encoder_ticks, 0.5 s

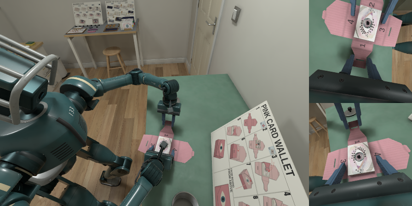R joints 86 23 -98 92 -68 34 -33, 470 96 16, 3 77 -63, 100 -4 0, 90. L joints 71 52 -59 97 -88 98 -50, 475 237 51, -1 -26 -97, -100 5 -1, 37. Torso joints 267. Base. Camera 545 -242 680, -19 69 -70, 97 22 -6
3026,2315,933,3099,1269,2435,1668,90,2858,2639,1380,3155,1045,3160,1481,37,267,0,0,2048

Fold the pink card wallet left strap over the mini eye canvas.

3026,2312,928,3095,1268,2441,1671,90,3010,2544,1200,3172,967,3248,1601,34,265,0,0,2048
